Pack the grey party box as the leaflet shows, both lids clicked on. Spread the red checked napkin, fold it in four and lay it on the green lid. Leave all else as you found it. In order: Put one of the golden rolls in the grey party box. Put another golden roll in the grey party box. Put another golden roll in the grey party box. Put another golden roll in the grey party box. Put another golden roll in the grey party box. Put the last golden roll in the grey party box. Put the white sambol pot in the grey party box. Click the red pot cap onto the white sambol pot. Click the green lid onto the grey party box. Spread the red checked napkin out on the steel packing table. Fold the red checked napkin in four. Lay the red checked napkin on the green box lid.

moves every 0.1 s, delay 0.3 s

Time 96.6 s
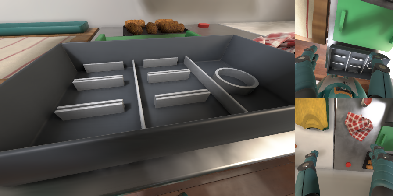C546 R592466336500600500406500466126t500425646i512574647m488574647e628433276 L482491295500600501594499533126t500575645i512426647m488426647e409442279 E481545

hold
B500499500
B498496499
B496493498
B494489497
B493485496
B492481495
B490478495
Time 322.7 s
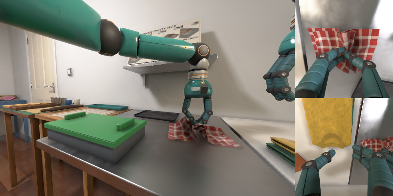C504 R586501306497600501405497530043t500470646i512529647m488529647e623450240 L544526337503600499404503528000t500509645i512497647m488497646e468460327 E524504

L500491500
L500480500500501501500
L500466500500502501500
L500457499500502501500
L495451497500502501500
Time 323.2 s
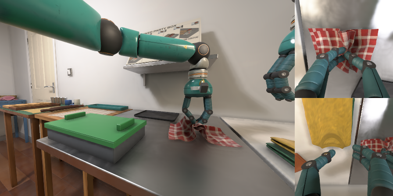C504 R586501306497600501405497530043t500470646i512529647m488529647e623450240 L544525337503600499404503528000t500509645i512497647m488497646e468459327 E524504

L489450493501503501500
L478457486501503501500
L467467480500503501500
L459478476499503501500
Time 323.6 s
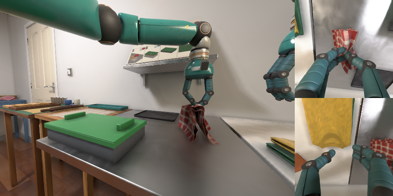C504 R586501306497600501405497530043t500470646i512529647m488529647e623450240 L543508336501600499405501531000t500509645i512497647m488497646e468451325 E524504

L456485474499503500500
L456488473500503500500
L456489472
L457490473499502501500
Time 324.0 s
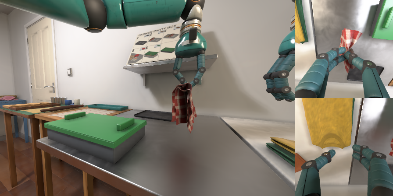C504 R586501306497600501405497530043t500470646i512529647m488529647e623450240 L530493328500600500406500535000t500509645i512497647m488497646e455442325 E524504

L460490475499502501500
L469492481499502501500
L479495487e480494494
L490498493
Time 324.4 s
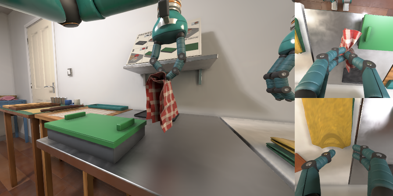C504 R586501306497600501405497530043t500470646i512529647m488529647e623450240 L511488316501600501408500539000t500509645i512497647m488497646e437439324 E524504

L497500498
hold
hold
hold
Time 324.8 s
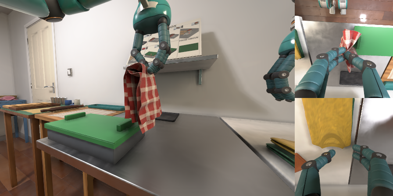C504 R586501306497600501405497530043t500470646i512529647m488529647e623450240 L501485310500600500408500540000t500509645i512497647m488497646e428437321 E524504

hold
hold
hold
L493503503
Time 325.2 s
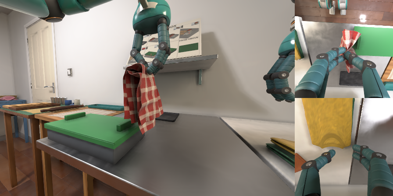C504 R586501306497600501405497530043t500470646i512529647m488529647e623450240 L501486310500600500408500540000t500509645i512497647m488497646e428437321 E524504

L484508507
L475513511
L471516513
L470517514
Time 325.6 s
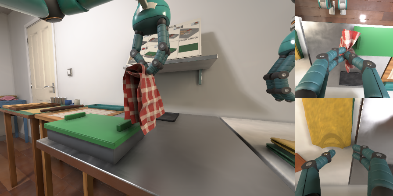C504 R586501306497600501405497530043t500470646i512529647m488529647e623450240 L500486310500600500408500540000t500509645i512497647m488497646e427438321 E524504

L470517514
L471518513
L472518513
L472518512
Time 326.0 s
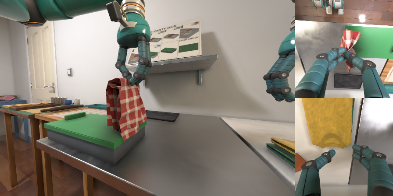C504 R586501306497600501405497530043t500470646i512529647m488529647e623450240 L489493316500600500408500540000t500509645i512497647m488497646e414442319 E524504

L473518512
L473518512
L474517512
L475517511
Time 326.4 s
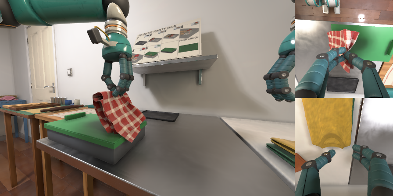C504 R586501306497600501405497530043t500470646i512529647m488529647e623450240 L476500321500600500408500540000t500509645i512497647m488497646e402447313 E524504

L476517511
L476516511
L476516511
L476515511
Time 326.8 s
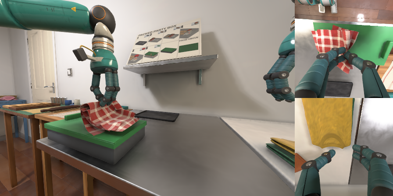C504 R586501306497600501405497530043t500470646i512529647m488529647e623450240 L465508326500600500409500540000t500509645i512497647m488497646e393449307 E524504

L477514510
L481510509
L485507507
L491504504
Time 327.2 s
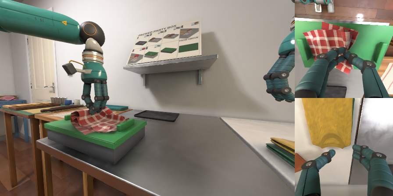C504 R586501306497600501405497530043t500470646i512529647m488529647e623450240 L455515331500600500409500540000t500509645i512497647m488497646e386451301 E524504

hold
L500500500
hold
hold
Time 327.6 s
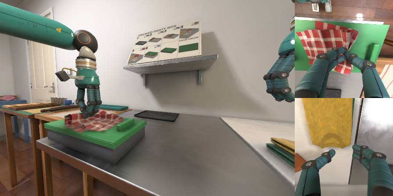C504 R586501306497600501405497530043t500470646i512529647m488529647e623450240 L448518334500600500408500540000t500509645i512497647m488497646e383451297 E524504

Lt500477487i500520489m500515492
Lt500490493i500506494m500503496
Lt500511499i500485499m500483500
Lt500522500i500476499m500477501
Lt500526502i500475501m500475502
Lt500517502i500480501m500481502
Li500490500m500490500
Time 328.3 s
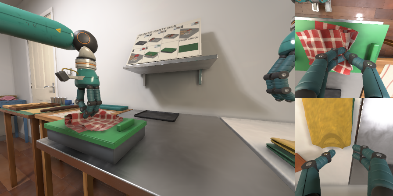C504 R586501306497600501405497530043t500470646i512529647m488529647e623450240 L448518334500600500408500540000t500509643i512495646m488495645e383451297 E524504

Lt500501500i500496500m500496500
hold
hold
hold
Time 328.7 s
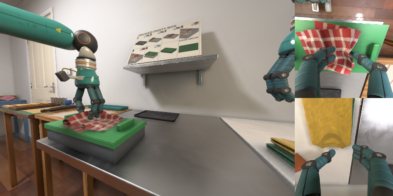C504 R586501306497600501405497530043t500470646i512529647m488529647e623450240 L448518334500600500409500540045t500532646i512470647m488470647e383451297 E524504

hold
L499497500
L498489501
L498481502500502500500
L497478502500505499500
L497480501500507499500
L498488501500507500500
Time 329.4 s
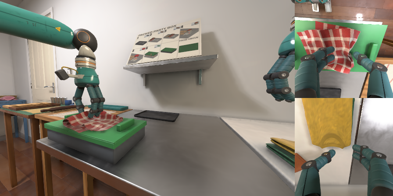C504 R586501306497600501405497530043t500470646i512529647m488529647e623450240 L448516334500600500409500540046t500532645i512469646m488469647e383450297 E524504

L499496501500507500500
L499500501499507500500
L499500501499509500500
L499500502500515500500
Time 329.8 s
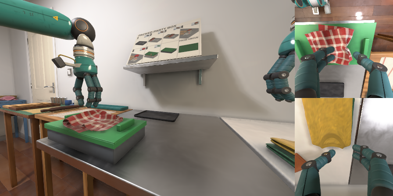C504 R586501306497600501405497530043t500470646i512529647m488529647e623450240 L447509334501600500412501548046t500532645i512469646m488469647e382449295 E524504

L498500503500521500500
L497500504500528500500
L496500504499535500500
L496500504499539500500
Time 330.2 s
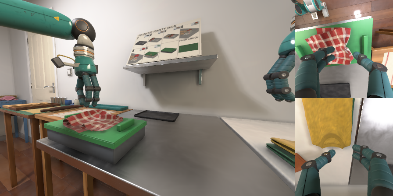C504 R586501306497600501405497530043t500470646i512529647m488529647e623450240 L446508335501600499421501561046t500532645i512469646m488469647e382449295 E524504

L496500504499541499500
L496499505499540499500
L496499504499537499500
L497500503499531500500
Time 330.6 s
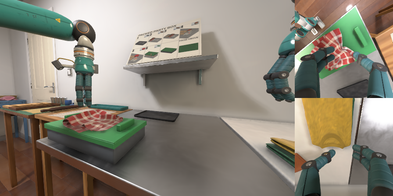C504 R586501306497600501405497530043t500470646i512529647m488529647e623450240 L444508337500600498459502591046t500532645i512469646m488469647e382450296 E524504

L498500503500525500500
L499500502500517500500
L499500501500511500500
L499500501500507500500
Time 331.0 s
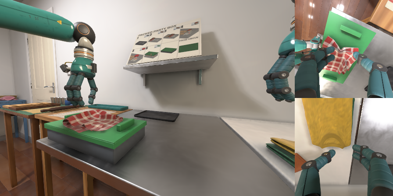C504 R586501306497600501405497530043t500470646i512529647m488529647e623450240 L443508338500600497512503599046t500532645i512469646m488469647e383450296 E524504

L499501501500505500500
L499503501500506500500
L499508501500508500500
L499517501500506500500
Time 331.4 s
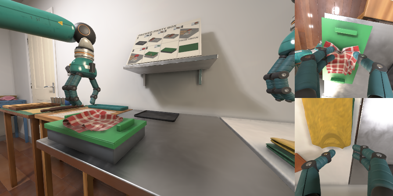C504 R586501306497600501405497530043t500470646i512529647m488529647e623450240 L442508339499600497531503595046t500532645i512469646m488469647e383450296 E524504

L500524500500503500500
L500525500
L500520500
L500510500
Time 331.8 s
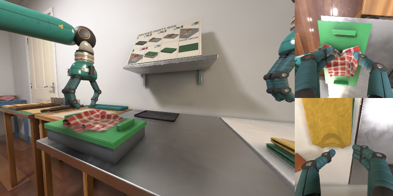C504 R586501306497600501405497530043t500470646i512529647m488529647e623450240 L442512339499600497540503592046t500532645i512469646m488469647e383451297 E524504

hold
L500500500
hold
L500498500
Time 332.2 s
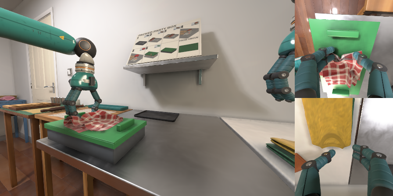C504 R586501306497600501405497530043t500470646i512529647m488529647e623450240 L442520339499600497541503591046t500532645i512469646m488469647e383452297 E524504

L500491500
L501482500
L502471498
L505462496
L510458492501500499500
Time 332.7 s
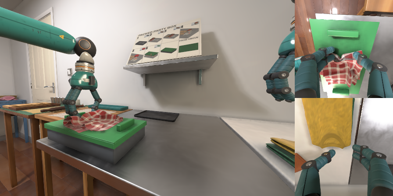C504 R586501306497600501405497530043t500470646i512529647m488529647e623450240 L442519339499600497540503591046t500532645i512469646m488469647e383452297 E524504

L514458489
L516461487501500499500
L516466488501500499500
L512475491501501500500
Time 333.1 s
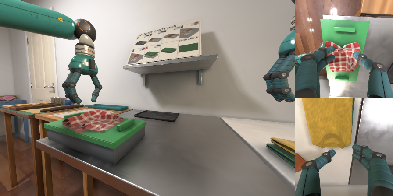C504 R586501306497600501405497530043t500470646i512529647m488529647e623450240 L444504338499600498540502591046t500532645i512469646m488469647e383450297 E524504

L508484494
L504493497500500500500
hold
hold
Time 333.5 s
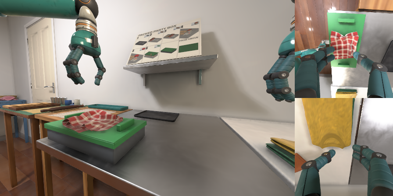C504 R586501306497600501405497530043t500470646i512529647m488529647e623450240 L450489333500600500541500591046t500532645i512469646m488469647e386448299 E524504

L504506498t500499500m500501500
L509513496500499500500t500495499i500504499m500504499
L515523493499499500500t500498500i500502500m500502500
L520530491499498500500t500495499i500504499m500504499
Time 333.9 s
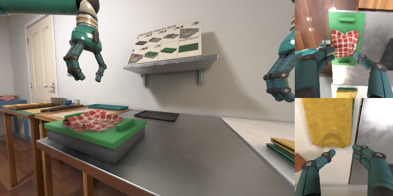C504 R586501306497600501405497530043t500470646i512529647m488529647e623450240 L451487332500600500541500591046t500532645i512469646m488469647e387448300 E524504

L524535489499498500500t500501501i500500501m500500501e512506514
L526537488499498501500e515506517
L523536489
L517533491499499500500t500501500m500499500
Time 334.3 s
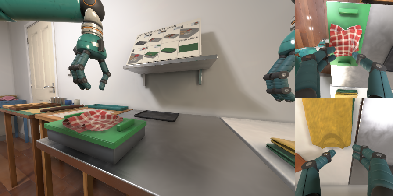C504 R586501306497600501405497530043t500470646i512529647m488529647e623450240 L457496329500600499539501592040t500529645i512471646m488472646e389450303 E524504

L509529495
L503523499
L501519500
L500515500
